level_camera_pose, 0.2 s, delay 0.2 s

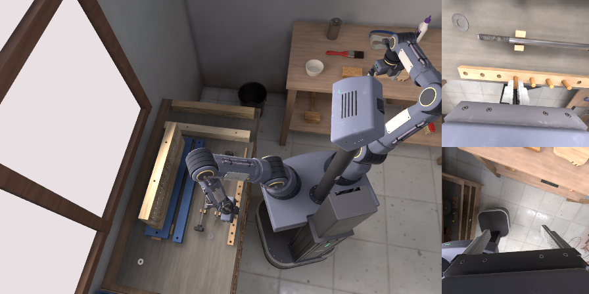R 601 1117 860, 0 100 0, 98 0 20, 110. L -70 1457 362, 21 98 -4, 19 0 98, 8. Base. Camera 1517, -8 89 45, 100 9 0
R650779465500600500598500520110 L482864341521598496519500598008 B500500500

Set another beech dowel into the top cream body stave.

L483858341521598496519500598000
